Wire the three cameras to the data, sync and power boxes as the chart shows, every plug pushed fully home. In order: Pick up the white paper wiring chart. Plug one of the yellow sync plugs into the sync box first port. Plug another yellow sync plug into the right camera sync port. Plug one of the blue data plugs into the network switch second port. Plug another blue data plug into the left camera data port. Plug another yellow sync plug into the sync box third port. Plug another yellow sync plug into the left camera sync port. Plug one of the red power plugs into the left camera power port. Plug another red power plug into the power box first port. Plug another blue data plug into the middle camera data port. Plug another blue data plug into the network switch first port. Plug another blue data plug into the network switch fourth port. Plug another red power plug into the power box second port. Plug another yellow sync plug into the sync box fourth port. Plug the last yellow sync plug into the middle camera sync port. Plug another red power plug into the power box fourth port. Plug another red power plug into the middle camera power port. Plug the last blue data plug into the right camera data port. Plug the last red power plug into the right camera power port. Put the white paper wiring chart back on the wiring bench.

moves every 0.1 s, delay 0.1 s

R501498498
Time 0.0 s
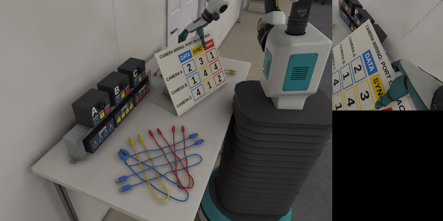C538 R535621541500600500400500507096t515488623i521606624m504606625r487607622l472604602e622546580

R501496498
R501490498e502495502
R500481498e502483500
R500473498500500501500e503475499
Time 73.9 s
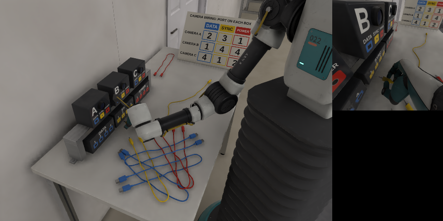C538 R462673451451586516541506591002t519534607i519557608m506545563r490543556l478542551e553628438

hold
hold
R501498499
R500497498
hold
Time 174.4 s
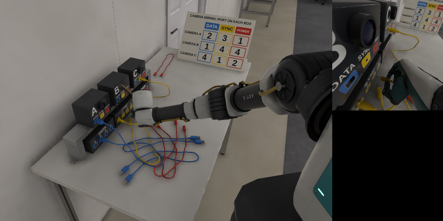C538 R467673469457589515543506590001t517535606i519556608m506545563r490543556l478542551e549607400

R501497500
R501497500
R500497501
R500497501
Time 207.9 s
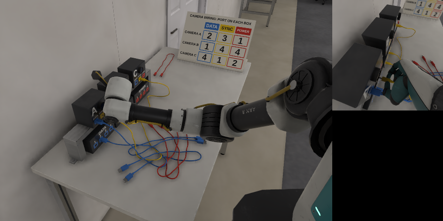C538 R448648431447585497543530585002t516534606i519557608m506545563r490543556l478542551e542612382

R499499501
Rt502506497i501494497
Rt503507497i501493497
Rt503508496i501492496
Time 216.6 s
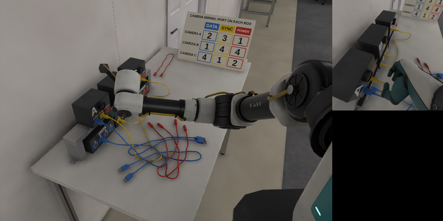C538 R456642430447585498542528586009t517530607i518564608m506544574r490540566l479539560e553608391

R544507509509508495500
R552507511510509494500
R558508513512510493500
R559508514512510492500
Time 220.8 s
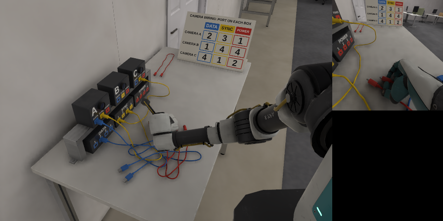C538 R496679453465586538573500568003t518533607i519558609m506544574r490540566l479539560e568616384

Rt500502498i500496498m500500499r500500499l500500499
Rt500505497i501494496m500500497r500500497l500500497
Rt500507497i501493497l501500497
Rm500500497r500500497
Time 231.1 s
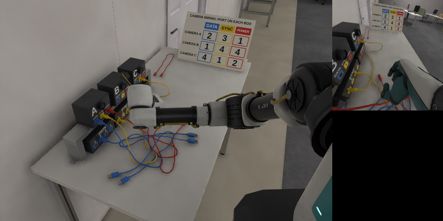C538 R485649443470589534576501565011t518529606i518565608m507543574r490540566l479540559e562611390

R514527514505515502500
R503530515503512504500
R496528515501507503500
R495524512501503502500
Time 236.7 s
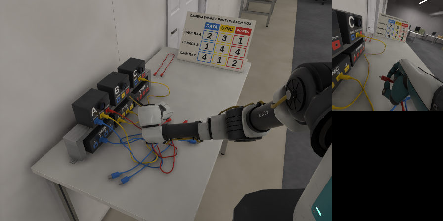C538 R490666456477589539557479579002t518534606i518557609m507545562r490543556l478542551e565615386

R489496476499483494500
R488499476505487495500
R488502475506492499500
R488503471500496504500i501493496
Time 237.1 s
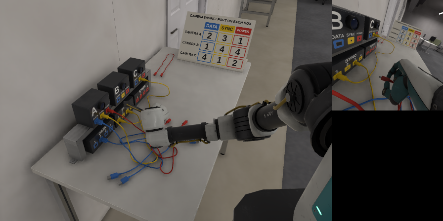C538 R484666446476590537537473589002t518534606i518557609m507545562r490543556l478542551e567618382

R491502476496499506500
R497501486497501505500
R501500496499501502500
hold
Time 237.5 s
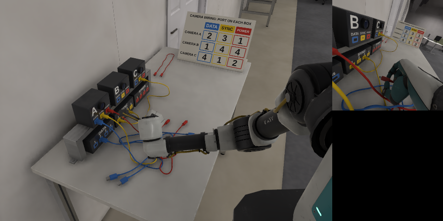C538 R481667439471590533538479590002t518534606i518557609m507545562r490543556l478542551e567620379

hold
hold
B499497500
B496492500
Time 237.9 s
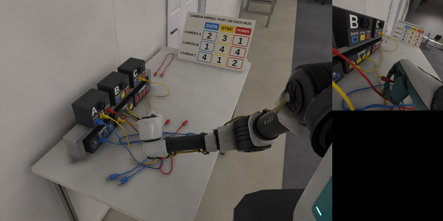C538 R481667440471590533538479590002t517534606i518557609m507545562r490543556l478542551e567620380

B493486500
B491481500
B489475500
B487471501
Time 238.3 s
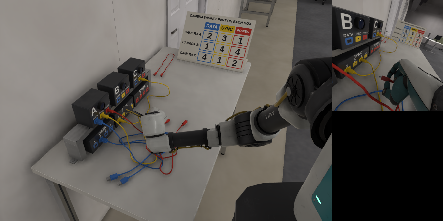C538 R485667447471590533538479590002t518534606i518557609m507545562r490543556l478542551e570620388

B485467501
B483464500
B482462500
B481461500
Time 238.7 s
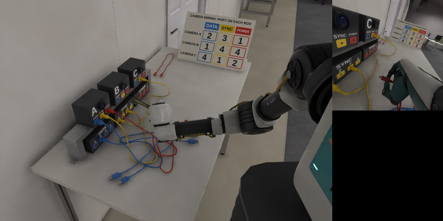C538 R491667462471590533538479590002t518534606i518557609m507545562r490543556l478542551e577620402

B481460501
B482460501
B483461500
B483464500
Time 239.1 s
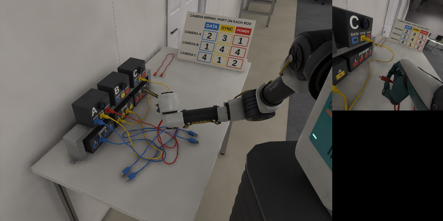C538 R499667481471590533537479590002t518534606i518557609m507545562r490543556l478542551e583620419

B484467500
B486471500
B489476500
B491480501
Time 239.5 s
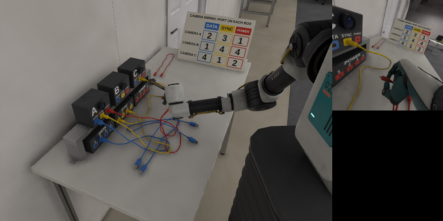C538 R504667491471590533537479590002t518534606i518557609m507545562r490543556l478542551e589620431

B494486501
B496492500
hold
hold
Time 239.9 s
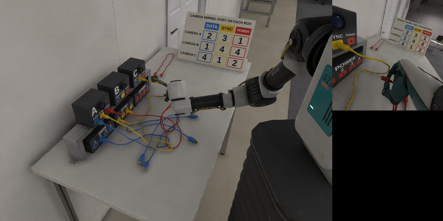C538 R505667495471590533537479590002t518534606i518557609m507545562r490543556l478542551e591620435

hold
hold
hold
hold
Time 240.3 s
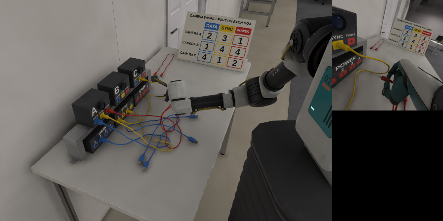C538 R505667495471590533537479590002t518534606i518557609m507545562r490543556l478542551e591620435

hold
hold
R502498498
hold
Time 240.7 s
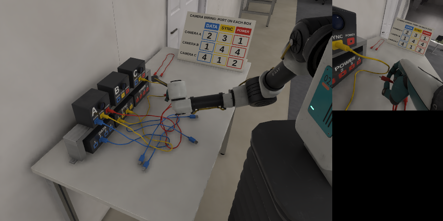C538 R505667495471590533537479590002t518534606i518557609m507545562r490543556l478542551e591620435

hold
hold
R500499495496501501500
R498499490491502503500
R496498483486502503500
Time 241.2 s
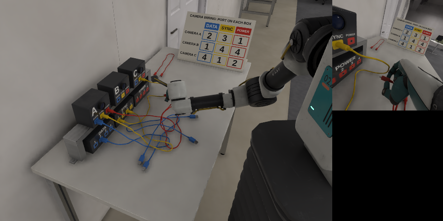C538 R504667493470591528539484591002t518534606i518557609m507545562r490543556l478542551e590620436

R497497479484501500500
R498496480488496495500t500506497
R499495484494490492500t500507497i502492496
R501496488502486492500t500506497i502493496
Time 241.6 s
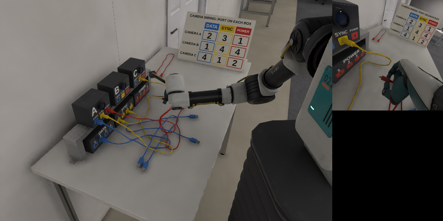C538 R503667486472595513536497593002t518534606i518557609m507545562r490543556l478542551e590618437

R503496491508484495500t500505498
R504498493511484498500
R505498494512486500500t501505498i500493496
R510498495510497502500
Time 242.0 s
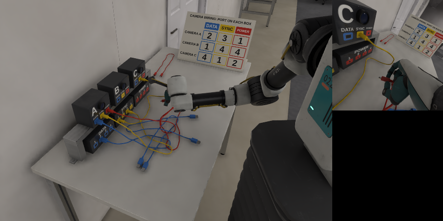C538 R503666482475595519513484598002t517534606i519557609m507545562r490543556l478542551e595620435

R513498497506508503500
R510499496500516504500
R503500495495518504500
R488503498492516507500
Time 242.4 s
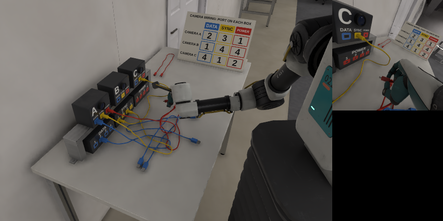C538 R506665481475593525526481595002t517534606i518557609m507545562r490543556l478542551e594622432

R474507504493512511500
R463510511495507515500
R458511515498503517500t501506497
R462510515499500514500t502508496i502491495
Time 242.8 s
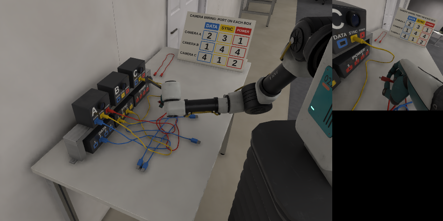C538 R494669484464591522541495591002t517534606i518557609m507545562r490543556l478542551e581623428

R468508513500499511500t502509496i502490495
R477506510t502510496i502489494
R484505507t501511495i502488493
R492502503
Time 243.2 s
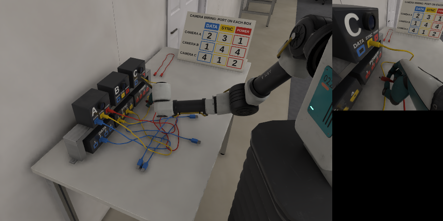C538 R481672489453586521541501591002t517534606i518556609m507545562r490543556l478542551e570622426

R499499501500500499500t502508497i502491495
Rt502505498i500494496l500500499
hold
hold
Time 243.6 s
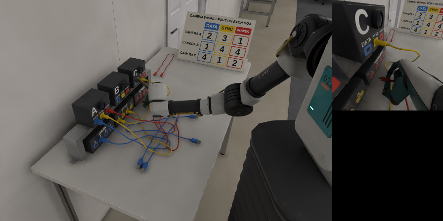C538 R479673489454586521541500591002t517534606i519557609m507545562r490543556l478542551e569622425

hold
hold
R503499500501500501500
hold
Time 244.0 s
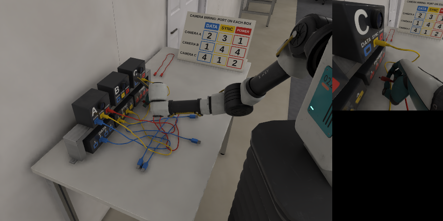C538 R479673490453586521541500591002t518534606i519557609m507545562r490543556l478542550e569622425

R503499500
hold
hold
hold
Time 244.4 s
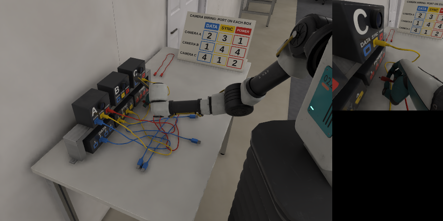C538 R479673490453586521541500591002t518534606i519557609m507545562r490543556l478542550e569622425

R499498500502501503500
R495498501504501506500
R493498502503500506500
R494498502
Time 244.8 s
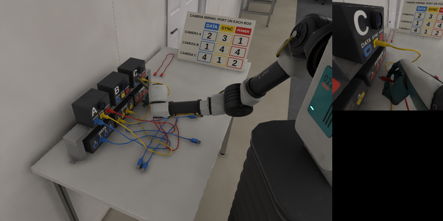C538 R477673490449583524542499591002t518534606i519557609m507545562r490543556l478542550e568622424

R496497502
R498498502
R499497501
R499498501
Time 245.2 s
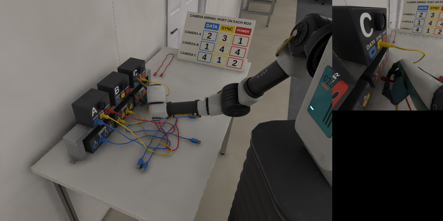C538 R474673492448582524541500591002t518534606i519557609m507545562r490543556l478542550e565621424

R500498501
R500498501
R501497500
R501497500t502506498
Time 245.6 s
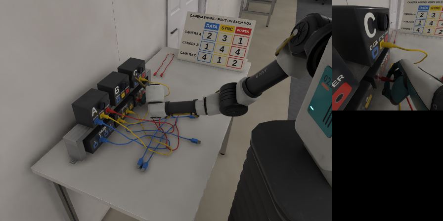C538 R473673492448582524541500591002t517534606i519557609m507545562r490543556l478542550e564620424

Rt502507497i501492496
Rt502508496i501491495
Rt502509496i501490494
Rt503510496i502489494
